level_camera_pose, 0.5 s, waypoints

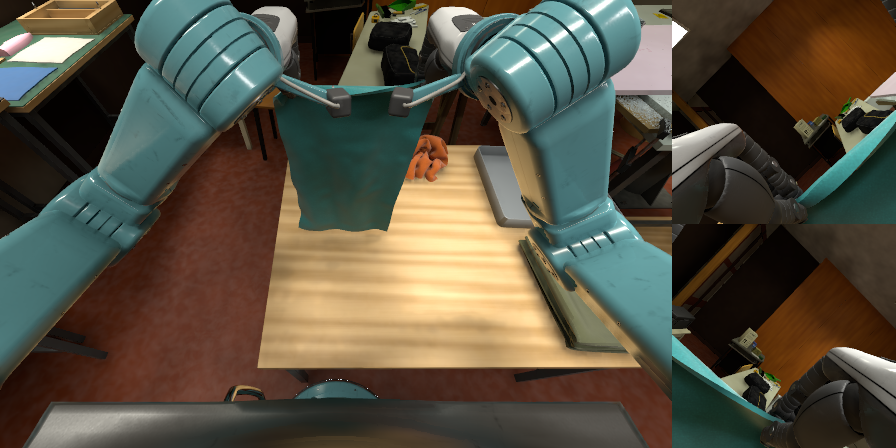R 127 197 384, 0 85 53, 1 -53 85, 0, tips 17 37 125, 21 51 126, 4 49 127. L -66 197 385, 0 85 52, -1 52 -85, 0, tips 16 -37 125, 22 -49 125, 6 -49 125. Base. Head 0 55. Camera 1353, 0 82 57, 100 0 0
R532549346500585553501447585000t500500500i500500500m500500500 L484549346500585552499552415000t500500500i500500500m500500500 B500500500 E500500

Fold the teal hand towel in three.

R531557339501587550501450587000t503536482i497476488m502485491 L483557339500587550500550413000t503464482i496524487m498511494 B500501500
